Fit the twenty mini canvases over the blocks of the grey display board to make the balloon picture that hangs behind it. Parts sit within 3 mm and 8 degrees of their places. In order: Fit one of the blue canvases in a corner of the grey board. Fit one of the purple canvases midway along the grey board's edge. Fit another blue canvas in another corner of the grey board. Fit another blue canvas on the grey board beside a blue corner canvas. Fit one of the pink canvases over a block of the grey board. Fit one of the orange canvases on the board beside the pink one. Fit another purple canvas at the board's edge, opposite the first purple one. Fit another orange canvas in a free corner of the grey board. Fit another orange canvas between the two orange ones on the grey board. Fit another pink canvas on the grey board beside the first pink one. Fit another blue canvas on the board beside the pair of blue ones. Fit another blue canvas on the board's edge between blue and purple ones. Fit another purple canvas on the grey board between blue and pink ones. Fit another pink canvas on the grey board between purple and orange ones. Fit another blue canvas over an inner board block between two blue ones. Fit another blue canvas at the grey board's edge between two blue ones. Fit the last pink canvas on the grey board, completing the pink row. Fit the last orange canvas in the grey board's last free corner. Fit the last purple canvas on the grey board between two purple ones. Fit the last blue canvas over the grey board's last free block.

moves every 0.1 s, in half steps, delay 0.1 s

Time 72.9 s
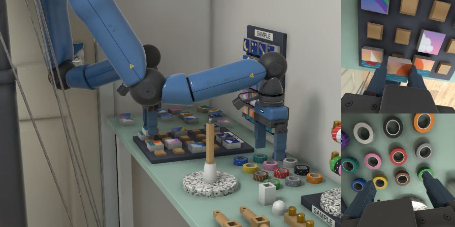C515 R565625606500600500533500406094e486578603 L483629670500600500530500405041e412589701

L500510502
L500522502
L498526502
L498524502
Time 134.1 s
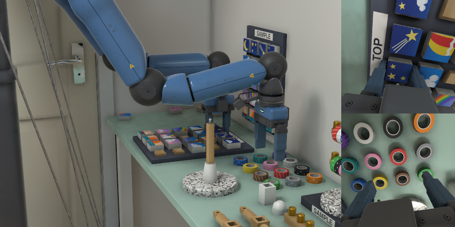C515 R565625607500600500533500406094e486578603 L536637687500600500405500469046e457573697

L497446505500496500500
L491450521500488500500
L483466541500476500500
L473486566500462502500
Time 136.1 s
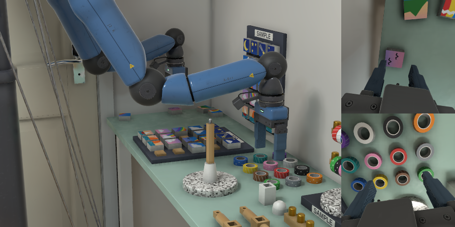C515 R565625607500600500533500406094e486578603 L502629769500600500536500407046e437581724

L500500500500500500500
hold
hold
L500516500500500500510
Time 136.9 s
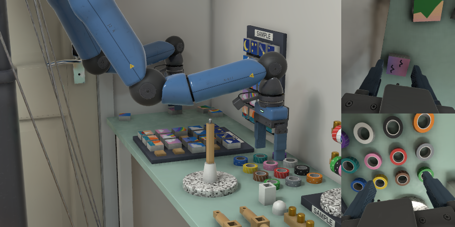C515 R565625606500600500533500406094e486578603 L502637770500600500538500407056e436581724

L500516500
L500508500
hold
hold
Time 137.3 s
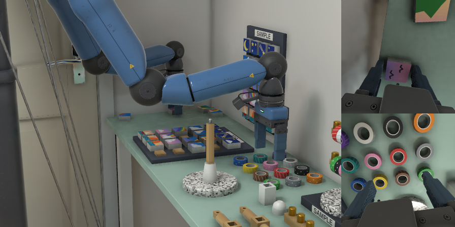C515 R565625606500600500533500406094e486578603 L502640770500600500538500407056e436581724

hold
L498498500500500500460
L498498500500500500460
L500500500500500500460
hold
L500498500500500500460
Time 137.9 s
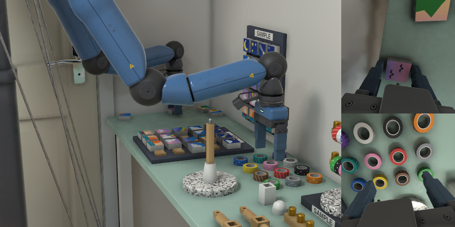C515 R565625606500600500533500406094e486578603 L501640770500600500538500407052e436582724

L500498500500500500460
L500500500500500500490
L500500500500500500490
L500486500500500500490
L500464500
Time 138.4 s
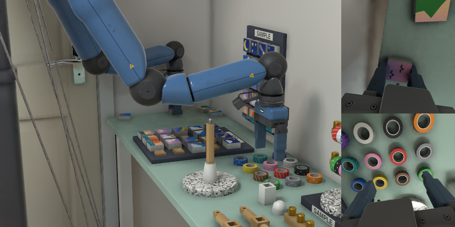C515 R565625606500600500533500406094e486578603 L502640770500600500538500407041e436581724

L500444492500502500500
L499432479500506500500
L499442457500516500500
L502466427500528500500
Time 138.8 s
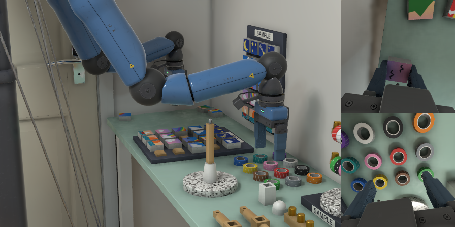C515 R565625607500600500533500406094e486578603 L501629768500600500536500407041e436582723

L502488402500538500500
L501496385500544502500
L501500379500548502500
L501500377498548500500
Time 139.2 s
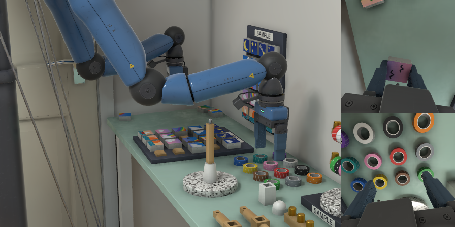C515 R565625606500600500533500406094e486578603 L502625748500600501510501401041e432585715

L501500377498548500500
L503500378498548500500
L503502376498548500500
L501502375498548500500
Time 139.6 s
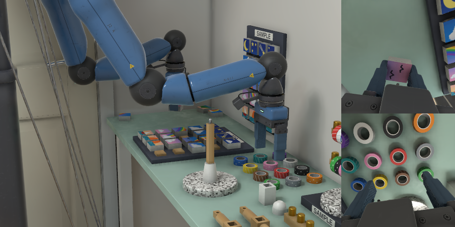C515 R565625606500600500533500406094e486578603 L503624721500600501473501404041e427587707

L503500376500548500500
L503500378500546500500
L503500378498546502500
L503500376498548502500
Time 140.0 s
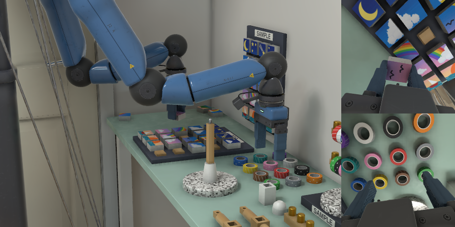C515 R565625606500600500533500406094e486578603 L503625694500600501441501419041e426587701

L503500376498548500500
L504500374498548500500
L504504382498546500500
L504510392498542500500
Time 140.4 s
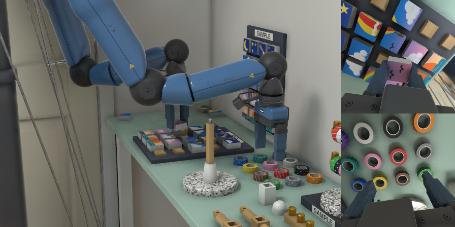C515 R565625606500600500533500406094e486578603 L504625667500600501416500445041e431585694

L503516415498532500500
L503518443498522500500
L501514469498512500500
hold
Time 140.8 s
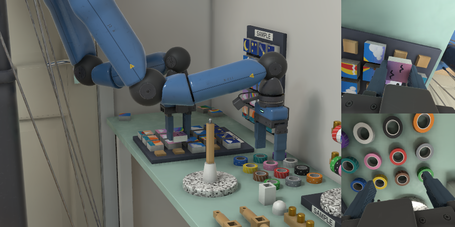C515 R565625606500600500533500406094e486578603 L505628649500600500405500468041e436583687

L500500500500500500500
hold
hold
L500512502
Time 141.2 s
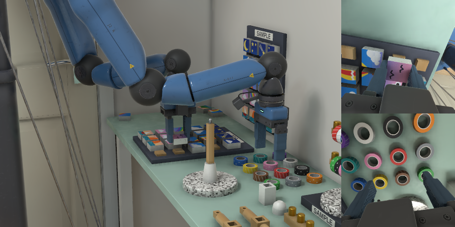C515 R565625606500600500533500406094e486578603 L505629647500600500405500470041e436582686

L499524504
L499526504
L500524502
L500518500
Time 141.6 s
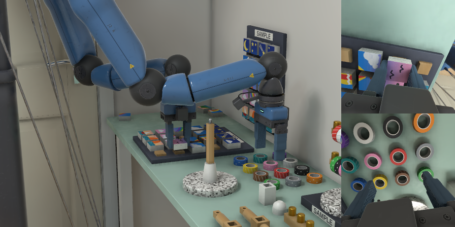C515 R565625606500600500533500406094e486578603 L505633648500600500405500470041e436583687

L500514500
L500512500
L500510500
L500506500
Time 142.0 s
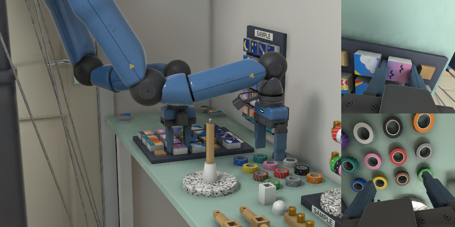C515 R565625606500600500533500406094e486578603 L505637648500600500405500470041e435583687

hold
hold
L500500500
hold
hold
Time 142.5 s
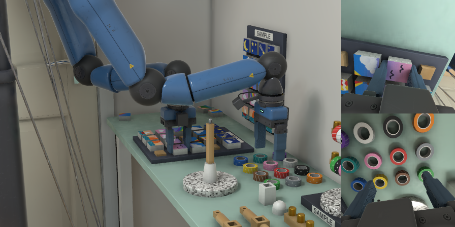C515 R565625606500600500533500406094e486578603 L505637648500600500405500470041e435583687

hold
L500500500500500500510
L500500500500500500505
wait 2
L500498500
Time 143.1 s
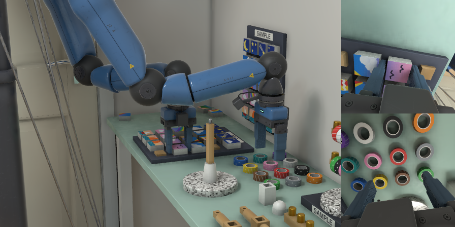C515 R565625606500600500533500406094e486578603 L505637648500600500405500470046e435583687

L500480500
L500456502
L503446513500494500500
L506452530500486500500
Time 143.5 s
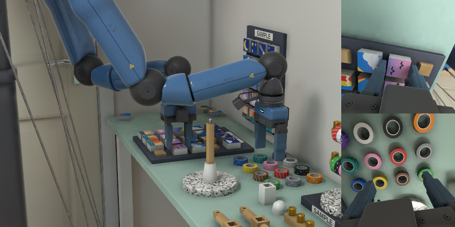C515 R565625606500600500533500406094e486578603 L505632648500600500405500470046e436583687

L512470558498476500500
L518488586496464499500
L523498608497454497500
L524502620498448498500
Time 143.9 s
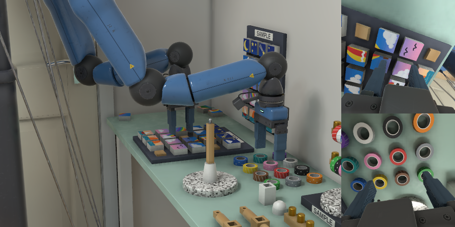C515 R565625606500600500533500406094e486578603 L507625660501600498412500453046e435584691

L525500625498448498500
L525500625498448498500
L527500625499446496500
L527500625499446496500
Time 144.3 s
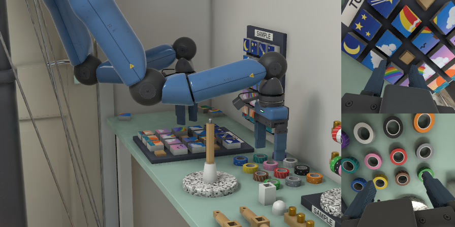C515 R565625606500600500533500406094e486578603 L513625687503600497437500423046e433585700

L525498625499446496500
L527498625499446496500
L527500625501446496500
L527500625501446496500
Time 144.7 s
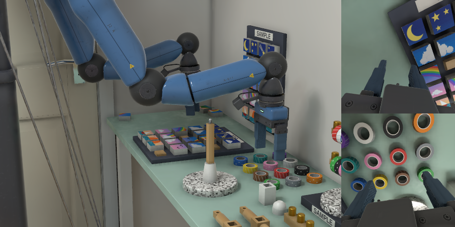C515 R565625606500600500533500406094e486578603 L518625715508600497473499404046e436584707

L527498627501448496500
L527498627501448494500
L527500627503446495500
L527500627503446497500
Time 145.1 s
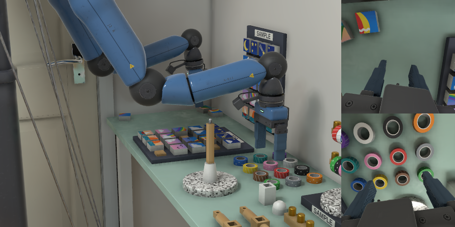C515 R565625606500600500533500406094e486578603 L523625742511599501514499401046e443581716

L525504618503450497500
L521512605503456497500
L515518577503468497500
L510518547503480497500
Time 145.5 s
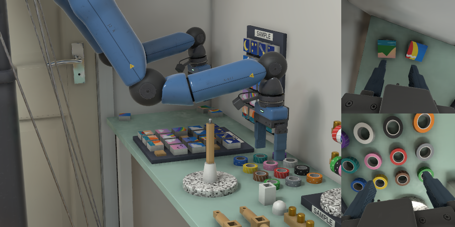C515 R565625606500600500533500406094e486578603 L528627769512599506550500413046e451574727

L505512522502490498500
L503502507
hold
hold
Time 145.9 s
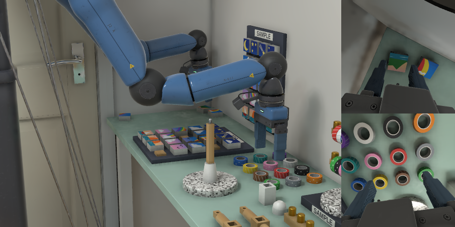C515 R565625606500600500533500406094e486578603 L529629775512599509558500418046e453571730

L502518498500500500510
L502534500
L502538500
L500536500
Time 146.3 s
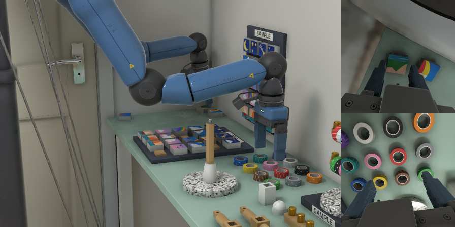C515 R565625606500600500533500406094e486578603 L530633775512599509558500418046e453571730

L500528500
L500518500
hold
hold
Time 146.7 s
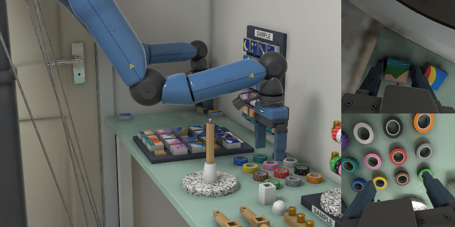C515 R565625606500600500533500406094e486578603 L530640775512599509558500418056e454570731

hold
L498500500
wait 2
L500500500500500500460
L500500500500500500460
L500498500500500500460
hold
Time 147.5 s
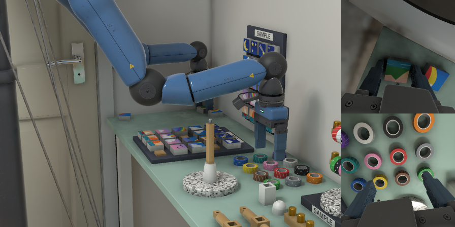C515 R565625606500600500533500406094e486578603 L530640775512599509558500418056e454571731

hold
L500500500500500500460
L500500500500500500490
L500500500500500500490
L500488500500500500490
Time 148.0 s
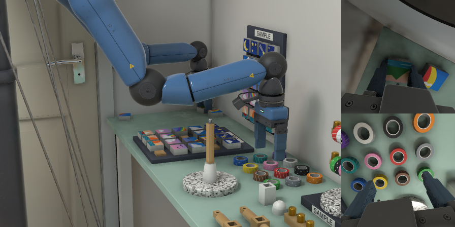C515 R565625606500600500533500406094e486578603 L530640775512599509558500418041e454571731

L498466500
L500444492500506500500
L499430479500514500500
L498438454500530500500
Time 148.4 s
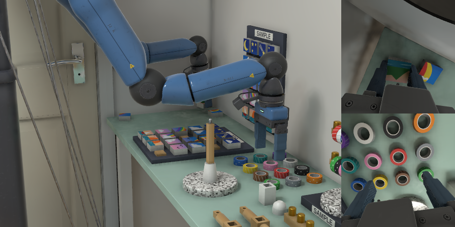C515 R565625607500600500533500406094e486578603 L530633775513599509556500417041e453571730

L497464423500552500500
L492488398500570502500
L490496381500582502500
L487500374500588500500
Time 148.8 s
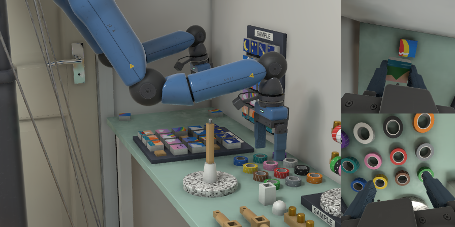C515 R565625606500600500533500406094e486578603 L529624759515599504523500403041e449576723

L483502373498590500500
L477500374498590502500
L475500375500590502500
L473500375500590500500
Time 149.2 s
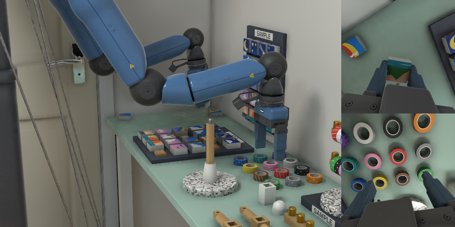C515 R565625606500600500533500406094e486578603 L526624732513599494457500410041e442581714

L468500376498590500500
L464500379498590502500
L461500381498590502500
L459500382500588500500
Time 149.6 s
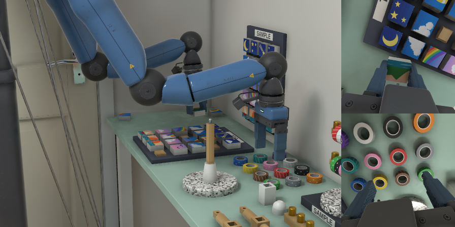C515 R565625606500600500533500406094e486578603 L519624705506599487409500458041e438583706

L456500386500588500500
L454500387498590500500
L450500386498590502500
L445500387500588502500
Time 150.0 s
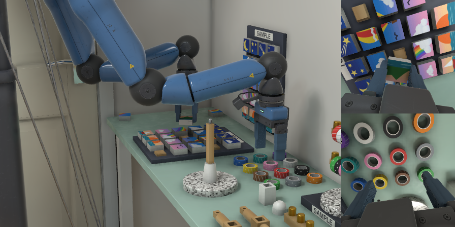C515 R565625606500600500533500406094e486578603 L510624679497599486403500524041e435584699

L443500389500588500500
L445504397500586500500
L449512409500578502500
L457518425498560502500
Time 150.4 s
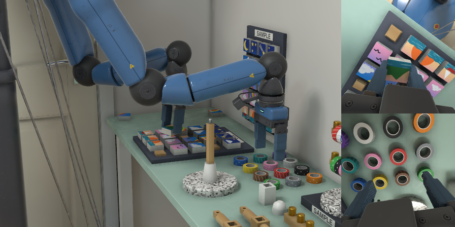C515 R565625606500600500533500406094e486578603 L498625655489599492439499580041e434584691

L472518451498540500500
L485512474498522500500
hold
L500502500
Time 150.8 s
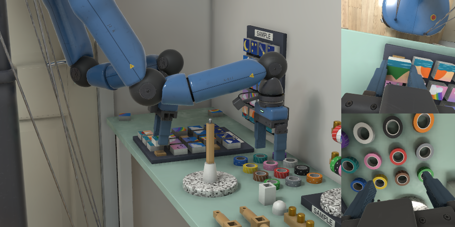C515 R565625606500600500533500406094e486578603 L491628643486599496470500595041e433584687

hold
hold
L500510502500500500500
L500522502
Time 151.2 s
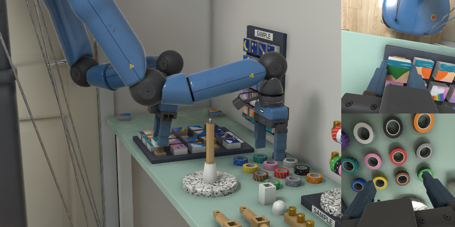C515 R565625606500600500533500406094e486578603 L491629643486599495470500595041e433584687

L500526502
L500522502
L500518502
L500516500
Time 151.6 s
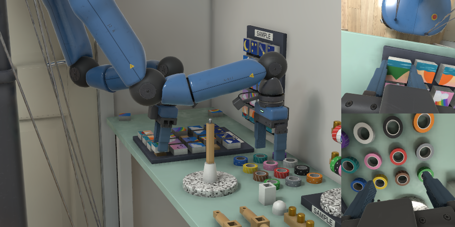C515 R565625606500600500533500406094e486578603 L491634643486599495470500595041e432584688

L500512500
L500510500
L500506500
hold
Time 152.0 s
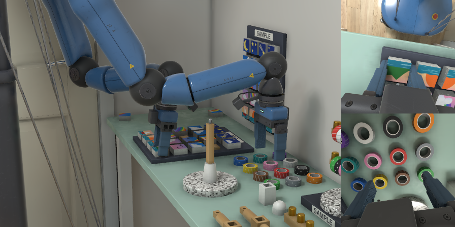C515 R565625606500600500533500406094e486578603 L491636643486599495470500595041e432584688

hold
L500500500
hold
hold
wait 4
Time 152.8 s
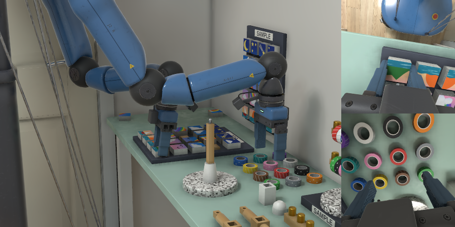C515 R565625606500600500533500406094e486578603 L491636643486599495470500595041e432584688

hold
L500500500500500500510
L500500500500500500505
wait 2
L500494500
L500472500
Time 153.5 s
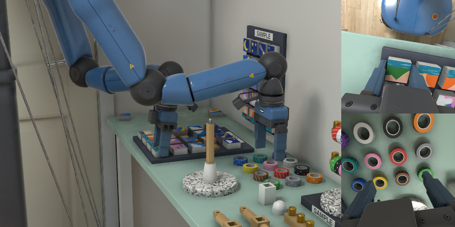C515 R565625606500600500533500406094e486578603 L491636643486599495470500595046e432584688

L499452504500498500500
L500450516500488498500
L500458537500474498500
L497476569502452498500
